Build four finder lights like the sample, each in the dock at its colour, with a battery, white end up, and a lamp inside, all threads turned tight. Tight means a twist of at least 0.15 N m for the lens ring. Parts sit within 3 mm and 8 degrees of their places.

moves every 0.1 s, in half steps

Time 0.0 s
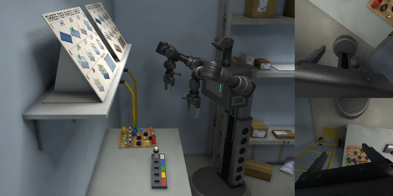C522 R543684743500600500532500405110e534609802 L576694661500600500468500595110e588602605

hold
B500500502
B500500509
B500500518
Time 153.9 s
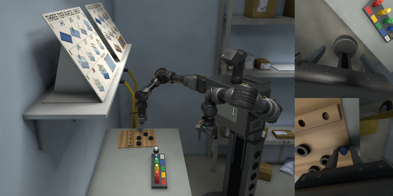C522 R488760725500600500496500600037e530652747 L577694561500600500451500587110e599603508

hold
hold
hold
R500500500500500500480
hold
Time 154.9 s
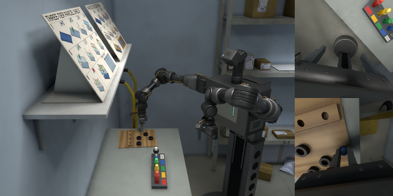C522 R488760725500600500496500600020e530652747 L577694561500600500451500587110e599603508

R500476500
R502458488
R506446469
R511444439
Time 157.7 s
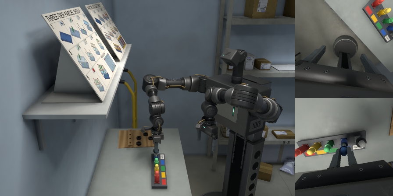C522 R512735611500600500496500600020e503640665 L577694561500600500451500587110e599603508

R500512502
R499524504
R499534504
R500534502
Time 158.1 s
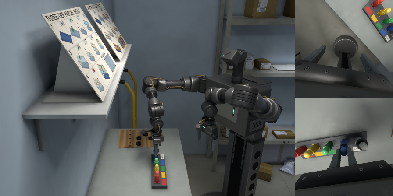C522 R511740611500600500496500600020e503642665 L577694561500600500451500587110e599603508

R502530500
R500522500
R500514500
hold
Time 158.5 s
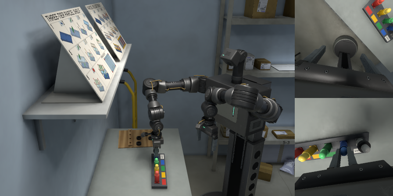C522 R511744611500600500496500600020e503646664 L577694561500600500451500587110e599603508

hold
R500500500500500500531
hold
hold
hold
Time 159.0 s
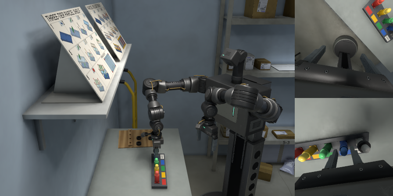C522 R511744611500600500496500600045e503646664 L577694561500600500451500587110e599603508

hold
hold
R502498500
R500484500
R500470502
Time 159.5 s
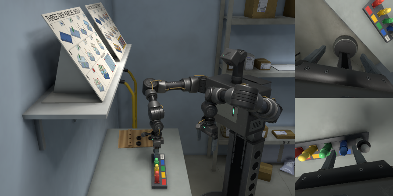C522 R512743611500600500496500600051e503645665 L577694561500600500451500587110e599603508

R497454508500496500500
R492448521500490500500
R477458549500482500500
R464476577500474500500
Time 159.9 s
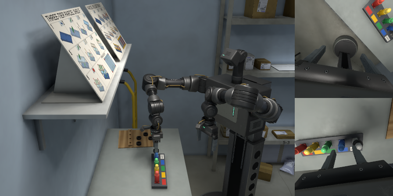C522 R510734616500600500489500599051e503639670 L577694561500600500451500587110e599603508

R454496597500468500500e499482593
R450506607500464500500
R450512609500464500500
R452516605500464500500
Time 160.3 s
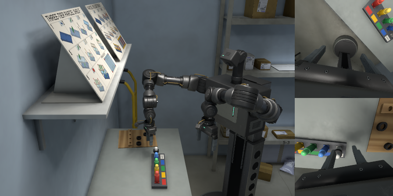C522 R501734633500600500470500595051e503637690 L577694561500600500451500587110e600603508

R453530601500464500500
R453542599502464500500
R451550599502464500500e514522566
R452554597500464500500
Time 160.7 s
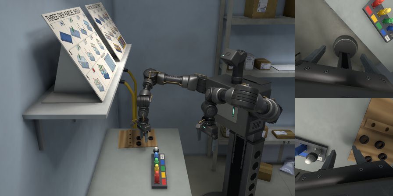C522 R490741655500600500445500584051e506641706 L577694561500600500451500587110e599603508

R457554592500466500500e516534556
R463554583500468502500e516538548 Le500498500
R473544558500476502500e511530530
R486534534500486500500
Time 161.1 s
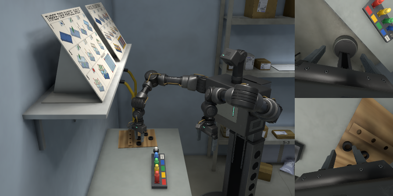C522 R483752671500600500429500570051e508647715 L577694561500600500451500587110e599602508

R494518511500494500500
hold
hold
hold
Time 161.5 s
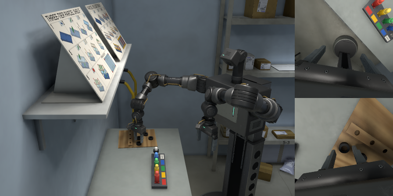C522 R482754673501600500427501568051e509649715 L577694561500600500451500587110e599602508

hold
R500514502e500514500
R500526502e500530500
R502534502
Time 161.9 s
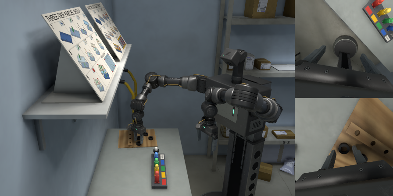C522 R482757673501600500427500568051e509651715 L577694561500600500451500587110e599602508

R500530500
R500518500
hold
hold
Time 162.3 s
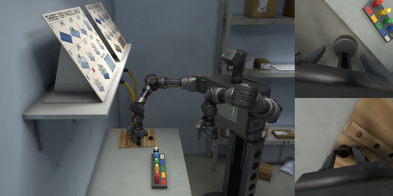C522 R482761673501600500427501568051e509654714 L577694561500600500451500587110e599602508

hold
R500500500
R500500500500500500480
hold
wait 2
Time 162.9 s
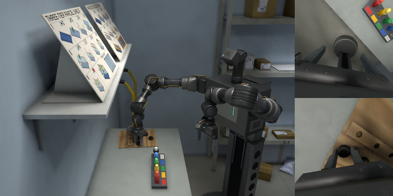C522 R482761673500600500427501568040e509654714 L577694561500600500451500587110e599602508

hold
hold
R500492500
R500476500
R502458490500492500500
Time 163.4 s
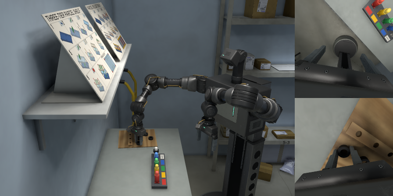C522 R482759673500600500427500568037e509653715 L577694561500600500451500587110e599602508

R507442473500480500500
R513436452502470500500
R519440430502464500500
R521448416500460500500
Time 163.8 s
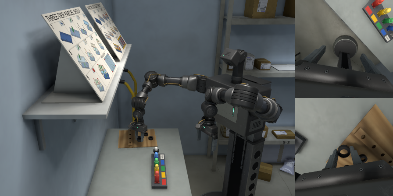C522 R484748665500600500416500555037e507647712 L577694561500600500451500587110e599602508

R522454411500458500500
R523458409500456500500
R524462411500458498500
R523462409500458498500e487468426
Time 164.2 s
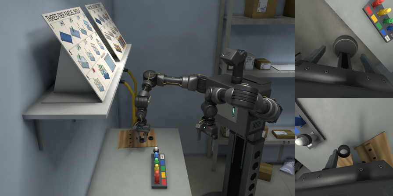C522 R488740649500600500405500531037e504642699 L577694561500600500451500587110e599602508

R523466409500458500500e490468421
R523474407500458500500
R526484405500458500500
R524492401500458500500
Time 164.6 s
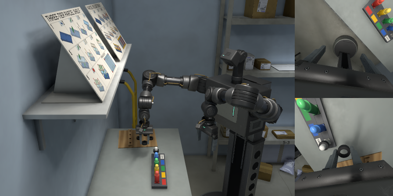C522 R493734631500600500400500503037e502637682 L577694561500600500451500587110e600602508

R526496403498458500500
R526496401498458500500
R526496403500458500500
R524494401500458500500
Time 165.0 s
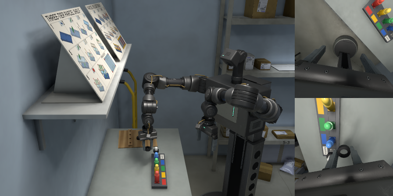C522 R498733610500600500404500471037e504637664 L577694561500600500451500587110e599603508

R524494401500458500500
R524494401498458500500
R526496403498458502500
R526496403500460502500
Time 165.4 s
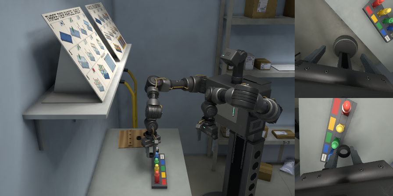C522 R503732590500600500417500444037e509636645 L577694561500600500451500587110e599602508

R526496403500460500500
R524498403500458500500
R523502407500458500500
R521508420500466502500
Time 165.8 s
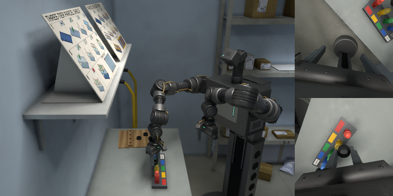C522 R508731573500600500433500425037e519637626 L577694561500600500451500587110e599602508

R514516444498478502500
R508516469498488500500
hold
R500502498500498500500
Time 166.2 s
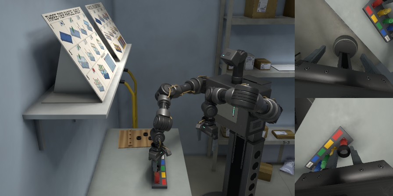C522 R510734563500600500445500417037e525640618 L577694561500600500451500587110e600602508

hold
R500500500
R500502502
R500518502
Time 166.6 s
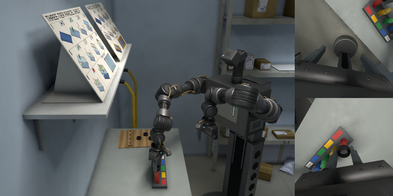C522 R510734563500600500445500416037e525640618 L577694561500600500451500587110e600603508

R499534504
R500546502
R500546502
R502542500
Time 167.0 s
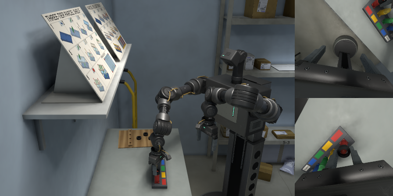C522 R510742563500600500445500416037e525645617 L577694561500600500451500587110e600603508

R500530500
R500518500
hold
hold
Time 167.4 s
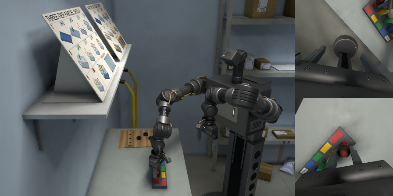C522 R510746563500600500445500416037e526648617 L577694561500600500451500587110e599602508

hold
R500506500500546500500
R500506500500594500500
R500506500500622500500
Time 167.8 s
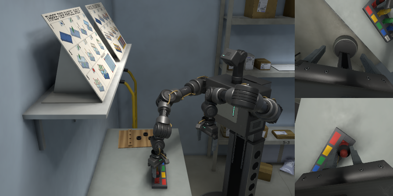C522 R510746563500600500424500435037e525650617 L577694561500600500451500587110e599603508

R500506500500624500500
R500506502500624500500
R500506502500624500500e499518506
R500506502500624500500e500508502
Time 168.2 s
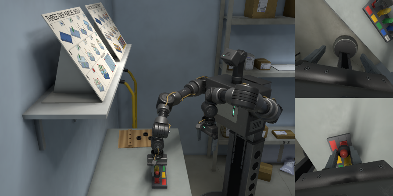C522 R510746563500600500401500513037e525655618 L577694561500600500451500587110e599602508

R500506500500622500500e502504502
R500506500500624500500e500506500
R500506500500624500500e500504500
R500506502500624500500e498504500
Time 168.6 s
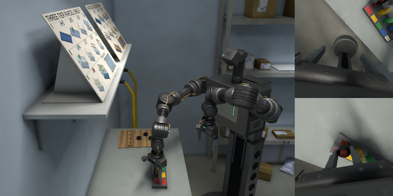C522 R510746563500600500435500576037e525655618 L577694561500600500451500587110e599602508

R500506502500624500500e498504500
R500506500500624500500e500506498
R500506500500624500500e500504498
R500504500500624500500e500500500
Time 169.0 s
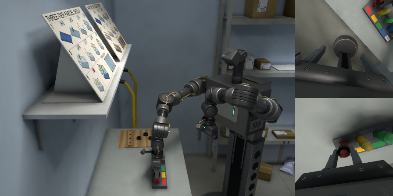C522 R510746563500600500511500599037e525655618 L577694561500600500451500587110e599602508

R500504500500624500500e500500498
R500504500500624498500e502500500
R500504500500626500500e502504502
R500504500500624500500e501504504
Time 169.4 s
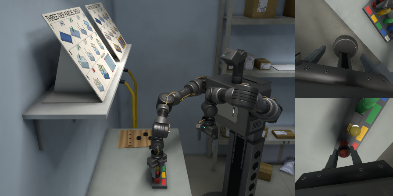C522 R510746563500600500587500549037e525655618 L577694561500600500451500587110e599602508

R500502500500624500500e501502504
R500502500500624500500e502504502
R500502500500624500500e502500502
R500502500500624500500e502498500
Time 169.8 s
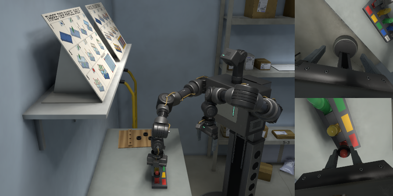C522 R510746563500600500595500468037e525655618 L577694561500600500451500587110e599602508

R500500500500616500500
R500500500500578500500
hold
hold
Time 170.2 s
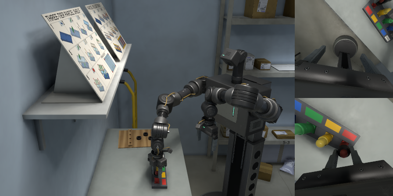C522 R510746563500600500565500424037e525656618 L577694561500600500451500587110e599602508

R500500500500502500500
hold
hold
R500500500500500500510
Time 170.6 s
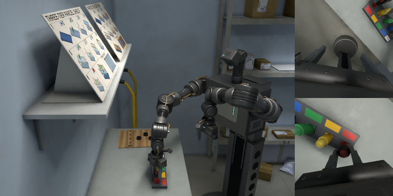C522 R510746563500600500564500423037e525657618 L577694561500600500451500587110e599602508

hold
hold
hold
R500500500500474500500
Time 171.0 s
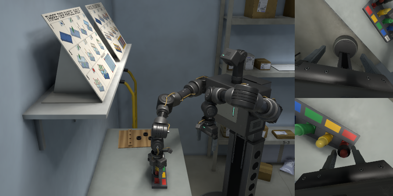C522 R510746563500600500564500423047e525657618 L577694561500600500451500587110e599602508

R500500500500430500500
R500500500500394500500
R502500500500382500500e501470496
R502500502500378500500
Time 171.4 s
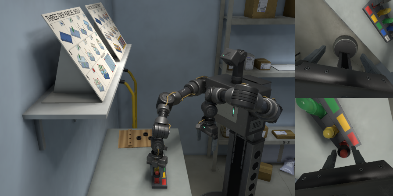C522 R510746563500600500593500463047e525653618 L577694561500600500451500587110e599602508

R500498502500378500500
R500498502500376500500
R500500500500378500500
R500500500500378500500e500494498
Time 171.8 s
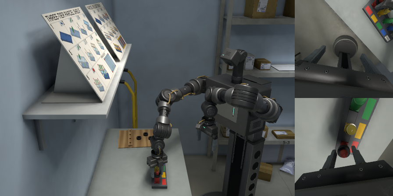C522 R510746563500600500584500554047e525648617 L577694561500600500451500587110e599602508

R500500500500380500500e500500500
R500498500500380500500e498504502
R500498500500378500500e498500498
R500500500500378500500e500504500
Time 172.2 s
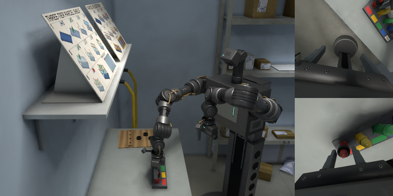C522 R510746563500600500517500598047e525648617 L577694561500600500451500587110e599602508

R500500500500378500500e498502498
R500500500500376500500e500498498
R500500500500378500500e500498498
R500500500500378500500e502500500
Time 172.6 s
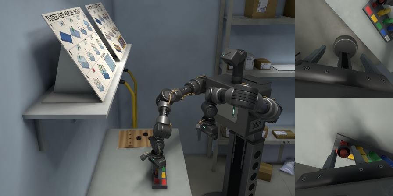C522 R510746563500600500439500579047e526648617 L577694561500600500451500587110e599602508

R502500500500378500500e498504500
R500500500500380500500e500498498
R500500500500378500500e502498500
R500498500500378500500e500502502
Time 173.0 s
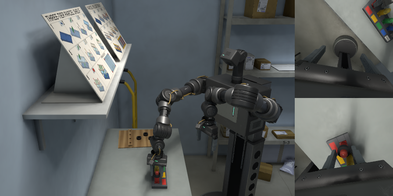C522 R510746563500600500400500508047e526648617 L577694561500600500451500587110e599602508

R502498500500376500500
R500500500500378500500e500500500
R500500500500378500500
R500500500500378500500e500492498
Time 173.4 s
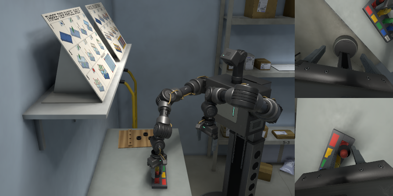C522 R510746563500600500427500432047e526647617 L577694561500600500451500587110e599602508

R500498500500378500500
R500500500500404500500
R500500502500448500500
R500498502500484500500
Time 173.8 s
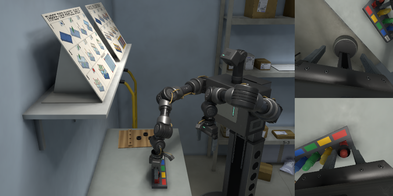C522 R510746563500600500483500402047e527644616 L577694561500600500451500587110e599602508

hold
hold
R500500500500500500484
hold
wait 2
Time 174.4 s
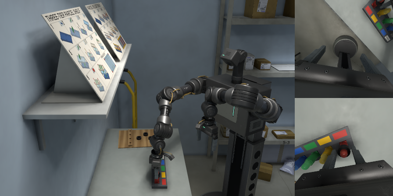C522 R510746563500600500484500401047e527644616 L577694561500600500451500587110e599602508

hold
hold
hold
hold
R500500500500508500500
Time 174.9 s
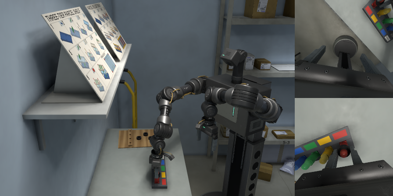C522 R510746563500600500484500401037e527644616 L577694561500600500451500587110e599602508

R500500500500546500500
R500500500500590500500
R500500500500616500500
R500500500500624500500
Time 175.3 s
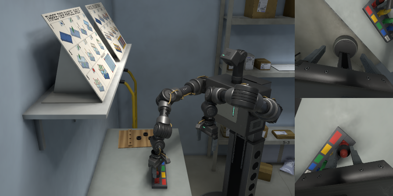C522 R510746563500600500439500421037e526647616 L577694561500600500451500587110e599602508

R500500500500622500500
R500502500500622500500
R500500500500622500500
R500500502500622500500
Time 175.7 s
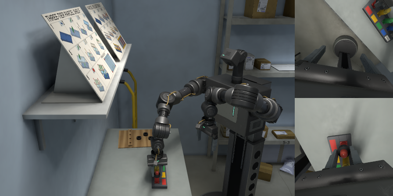C522 R510746563500600501400500492037e525653617 L577694561500600500451500587110e599602508

R500502502500622500500e499518508
R500502502500620500500e499504506
R500502500500622500500e500498500
R500502500500624500500e500500502
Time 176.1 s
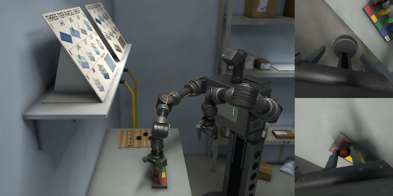C522 R510746563501600500435501576037e525655618 L577694561500600500451500587110e599602508

R500502500502624500500e502502498
R500502500502622500500e502502498
R500502500500622500500e498500498
R500502500500622500500
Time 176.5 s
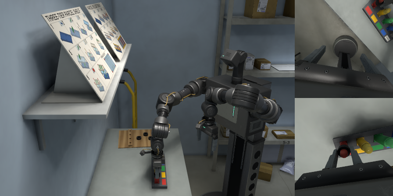C522 R510746563500600500502500600037e524655618 L577694561500600500451500587110e600603508

R500502502500624500500e498504498
R500502502500622500500e498500502
R500502500500622500500e498496498
R500502500502622500500e505498497
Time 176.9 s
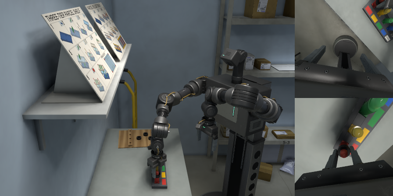C522 R510746563500600500582500558037e524655619 L577694561500600500451500587110e599602508

R500502500502624500500e505500497
R500502502500624500500e498502500
R500502502500622500500e500502502
R500502502500622500500e500500500
